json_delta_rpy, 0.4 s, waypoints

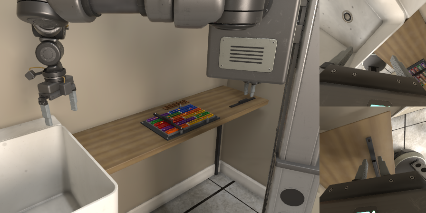R 76 -728 38, 0 0 -100, -85 52 0, 30. L 609 176 225, 0 0 -100, 0 -100 0, 110. Base. Camera -1 778 597, 36 -84 -41, -92 -38 -2

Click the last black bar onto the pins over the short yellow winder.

{"right": {"position": {"x": 23.7, "y": 39.0, "z": -10.8}, "rotation": {"roll": -0.1, "pitch": 0.0, "yaw": -0.5}}, "left": {"position": {"x": -0.2, "y": 0.1, "z": 0.1}}, "base": {"forward": 0.1, "left": 0.0, "turn_left": 0.0}}
